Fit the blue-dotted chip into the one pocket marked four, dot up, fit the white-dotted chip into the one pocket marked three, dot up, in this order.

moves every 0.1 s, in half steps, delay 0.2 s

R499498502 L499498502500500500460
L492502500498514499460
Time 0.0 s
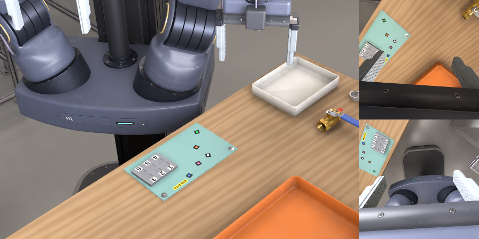C539 R439630472500600500402500518110e397590535 L527652474500600500598500482110e524592553

L481510495498536501460
R497500503 L465520491498554501460
L455528484496558501460
L449530482496558501460
L449532482497556503470
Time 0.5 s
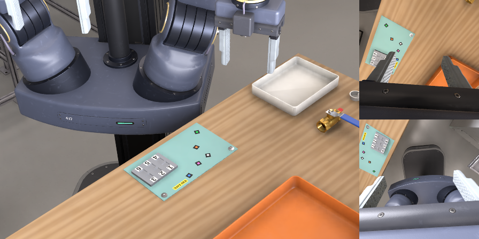C539 R439630472500600500402500518110e397590535 L522656473499600499590500456067e525592552

L449536482497558503500
L449536482497558503500
L451536483497556503500
L451538483497558503500
L453540483497558503500
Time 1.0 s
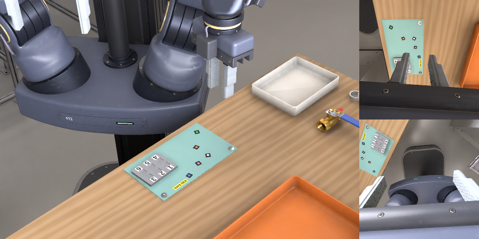C539 R439630472500600500402500518110e397590535 L509665467496600497556500417030e526591545

L452542485497558503500
L454544485499558504500
L458544487499556504500
L462548488499556504500
L464550488499558504500
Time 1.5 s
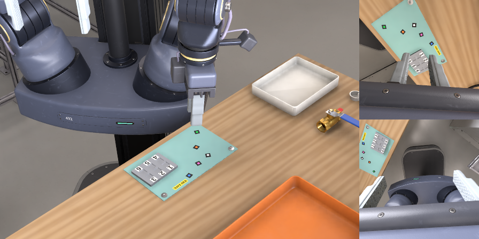C539 R439630472500600500402500518110e397590535 L497676463492600500507500400030e525591534

L470548490501558504500
L477544492501556504500
L486538496501556504500
L494528500501558504500
L498514501501544502500
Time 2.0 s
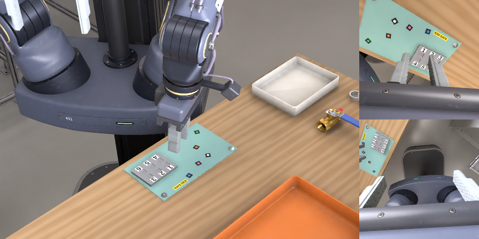C539 R439630472500600500402500518110e397590535 L489689459489599505457500410030e523593521

hold
L498500501500504500500
hold
L499498502500500500470
L502504501
L504516495
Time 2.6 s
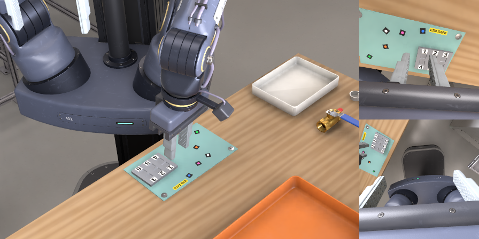C539 R439630472500600500402500518110e397590535 L489692459489599509436500423030e523594516

L506528493
L506530491
L506528493
L506526493
L503522497
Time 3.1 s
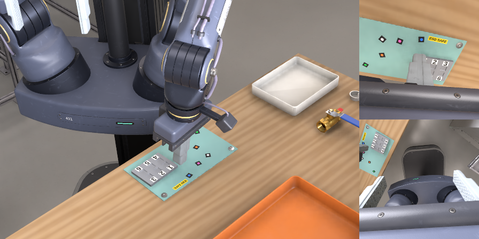C539 R439630472500600500402500518110e397590535 L490698457489599509436500423000e523596512

L502518501
L499512502
L499508502
L499504502
hold
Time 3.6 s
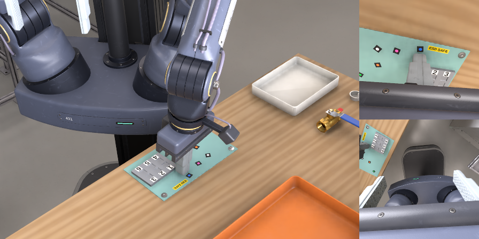C539 R439630472500600500402500518110e397590535 L491703457489599509436500423000e522597509

hold
L502500499
L507500496500504500500
L512500495498514499500
L512500495498524499500
L509500496500520500500
L505500497500510500500
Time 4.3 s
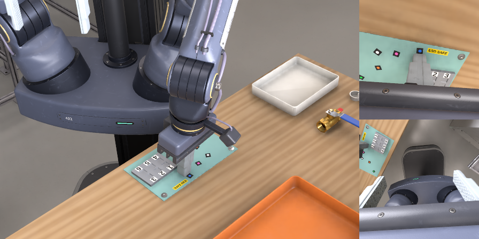C539 R439630472500600500402500518110e397590535 L492703456490599510433500426000e523598508

L502500501
hold
hold
L500500500
L502500499
L503500497
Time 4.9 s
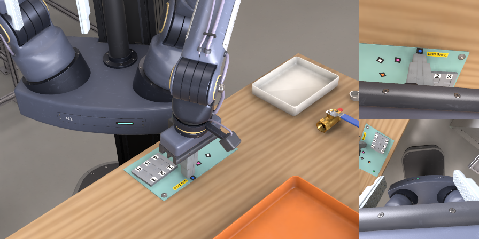C539 R439630472500600500402500518110e397590535 L494703455491599510426500432000e523598507

L502500499
hold
L502500501499500498500
L499500502489500489500
L497500503480500482515
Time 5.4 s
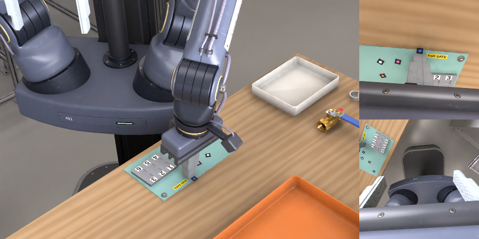C539 R439630472500600500402500518110e397590535 L494703454490599510426500432000e523598507

R499498504 L496498505483500485500
hold
hold
hold
hold
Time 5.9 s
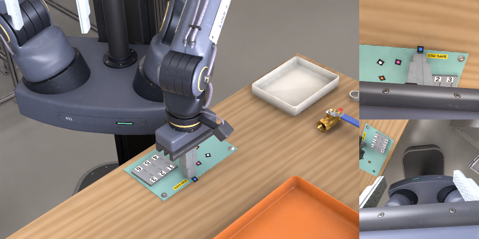C539 R439630472500600500402500518110e397590535 L494703454500600500426500432000e522596510

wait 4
L497498503
hold
hold
hold
L504498499
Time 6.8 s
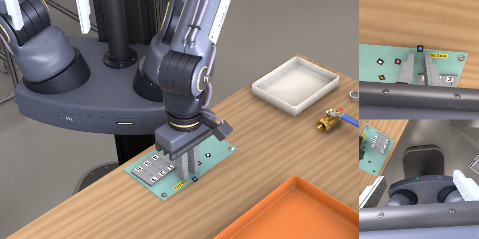C539 R439630472500600500402500518110e397590535 L494703454500600500426500432015e521596510

L508498494
L506500493
L502502499
hold
L499500502
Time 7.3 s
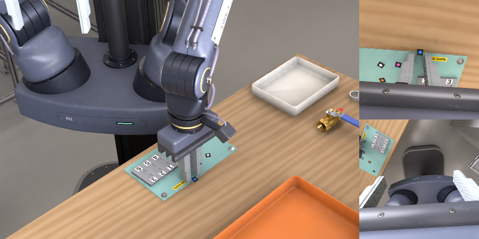C539 R439630472500600500402500518110e397590535 L495703453500600500426500432015e522597510

L500498500498502499497
hold
L499498502500500500500
hold
L498500501500500500497
hold
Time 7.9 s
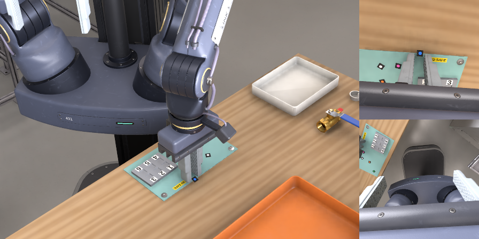C539 R439630472500600500402500518110e397590535 L495703453500600500426500433013e522597510

L499498502500500500497
hold
hold
hold
L499494502
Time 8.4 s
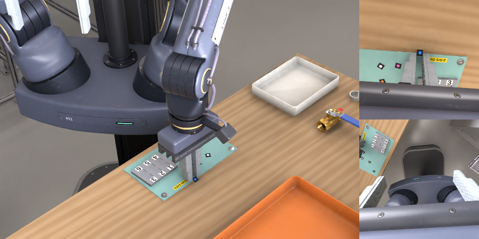C539 R439630472500600500402500518110e397590535 L495703453500600500426500433009e522597509

L497488503
L490482508500498500500
L479480515501498502500
L468482525503498503500
L460486533505498504500
L453490537503496503500
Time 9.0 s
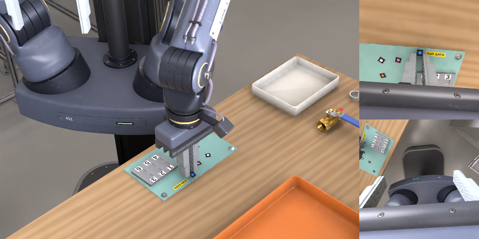C539 R439630472500600500402500518110e397590535 L493700454499600500427500432009e522596511

L451494536503496503500
L456498534503498503500
L463502529503498503500
L473506522503498503500
L482508514
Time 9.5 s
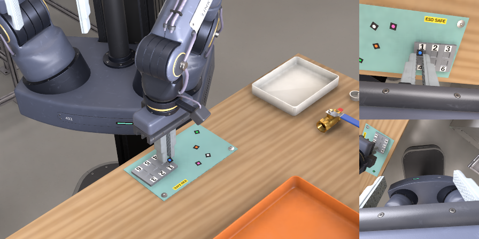C539 R439630472500600500402500518110e397590535 L482698463497600504428500430009e520594514

hold
L497500503
hold
hold
L498502501500498500500
L498504501
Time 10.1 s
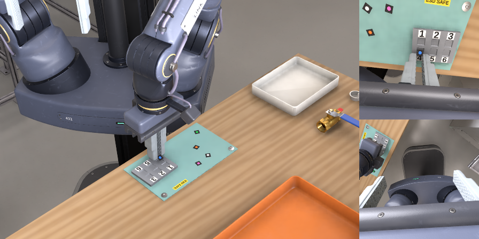C539 R439630472500600500402500518110e397590535 L478700466495600505429500430009e519595513

L498506501498498499500
L499504502
L499504504
hold
L499500502
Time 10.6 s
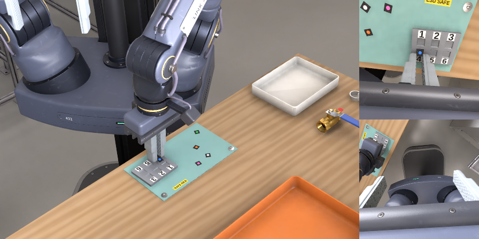C539 R439630472500600500402500518110e397590535 L478701466495600504430500429009e519595512

hold
hold
hold
L499498502500500500508
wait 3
L499496502
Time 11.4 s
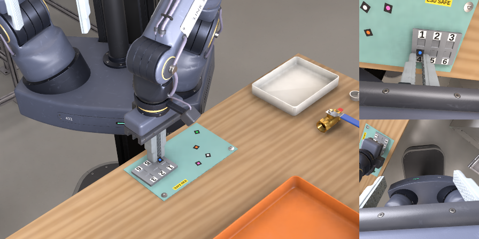C539 R439630472500600500402500518110e397590535 L478701466495600505430500429016e519595512

L499492502
L499488502
L498484501
L499484502
hold
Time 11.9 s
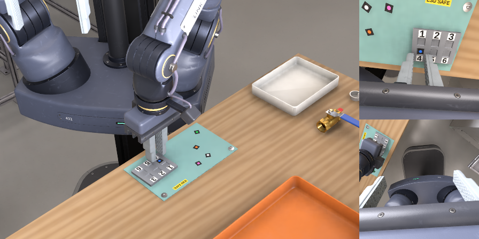C539 R439630472500600500402500518110e397590535 L478700466495600505430500429017e519594513

L499498502
hold
hold
L513496506500500500483
L529494508500502500500
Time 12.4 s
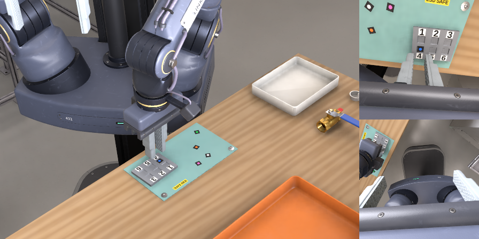C539 R439630472500600500402500518110e397590535 L478698466495600505430500429017e520594514

L546494513501512502500
L556496515503524503500
L561498519505530504500
L561502519505530504500
L558504516505530504500
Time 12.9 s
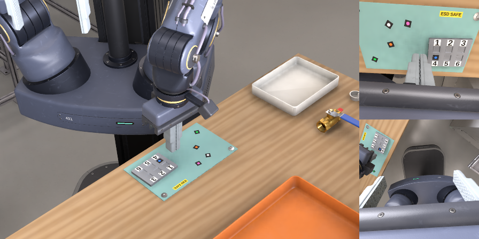C539 R439630472500600500402500518110e397590535 L488698468494600507422500437000e523593519

L548506513505530504500
L533508509504520501500
L519508507
L509506505
hold
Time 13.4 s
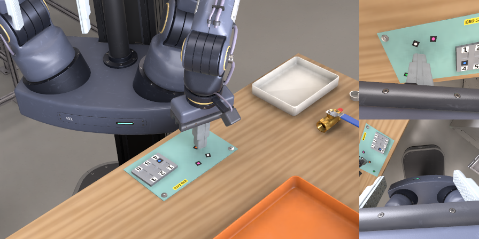C539 R439630472500600500402500518110e397590535 L501699471494599512410500456000e525593522

hold
hold
L498502501
L499506502
L499510502
L499510504
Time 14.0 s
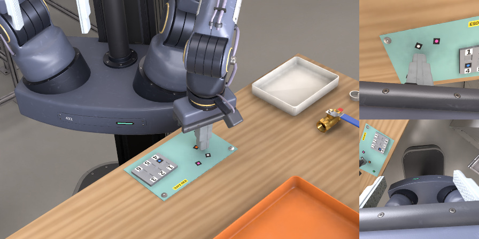C539 R439630472500600500402500518110e397590535 L501700471494599512410500456000e525594522

L497508503
L499504502
L499502502
L500502500
L501500496
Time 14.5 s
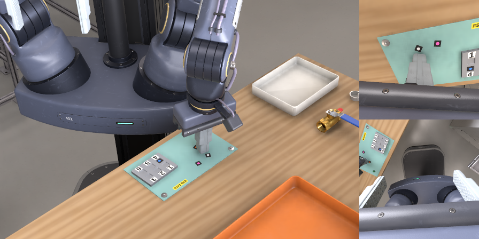C539 R439630472500600500402500518110e397590535 L501703471494599512410500456000e525594520

L504500493
L506500491
L506500491500498500500
L507500489500490500500
L507500489500482500500
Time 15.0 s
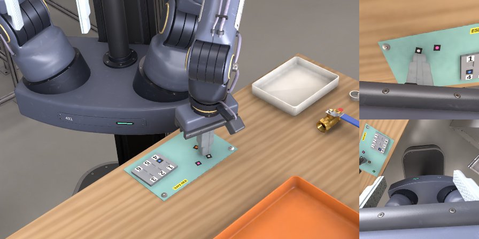C539 R439630472500600500402500518110e397590535 L502703470494599513410500456000e526594519

L505500491500474500500
L502500492500470500500
L502500492498472499500
L505500491498476499500
L504500493
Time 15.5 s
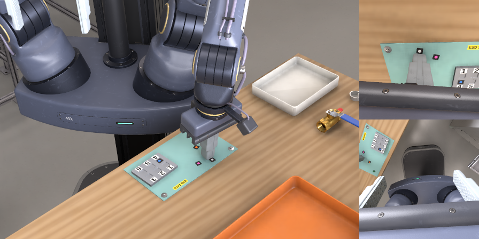C539 R439630472500600500402500518110e397590535 L504703467491599511421500439000e526595518

L503500497500494500500
hold
hold
L500502500
hold
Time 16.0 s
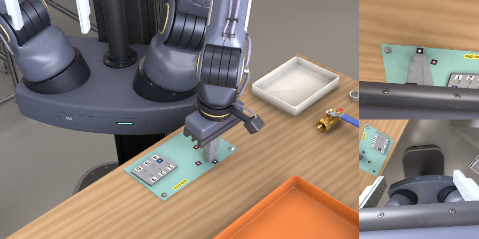C539 R439630472500600500402500518110e397590535 L505703465490599510426500432000e526595518

hold
L502500499
L503500497
L503498497
L502498499
hold
L500500500499500498500
